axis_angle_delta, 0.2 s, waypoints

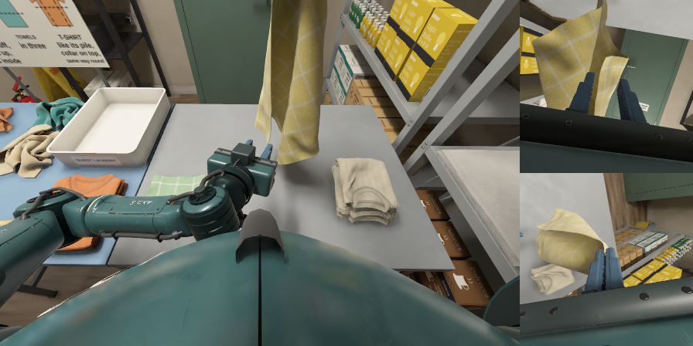R 511 -44 1309, 57 0 -82, 82 1 57, 2. L 415 3 1026, 90 -29 -32, 31 95 0, 33. Base. Head 0 53. Camera 104 0 1347, 61 0 -79, 0 -100 0

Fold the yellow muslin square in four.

right position: 0.0 0.0 0.0; rotation: 0.54 -0.83 -0.09 0.1; gripper: 0.0
left position: 0.4 -0.8 -0.1; rotation: 0.00 -0.37 0.93 2.7
